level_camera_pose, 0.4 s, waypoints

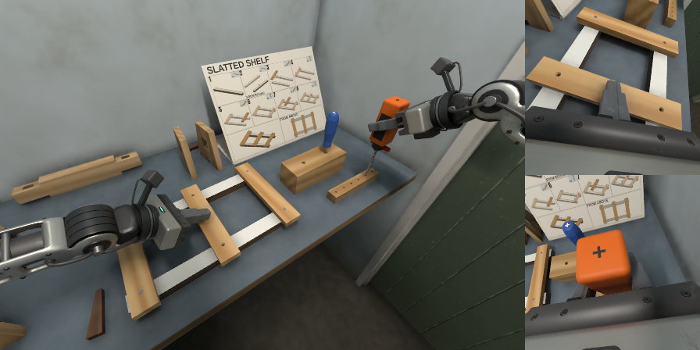R 290 270 480, -44 58 68, 84 0 54, 42. L -135 406 310, 61 56 56, 68 0 -73, 0. Base. Camera 457, 0 68 74, 100 0 0
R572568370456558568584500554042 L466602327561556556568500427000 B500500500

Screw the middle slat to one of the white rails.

R571557370455558568583500555001 L466603327560557556568500427000
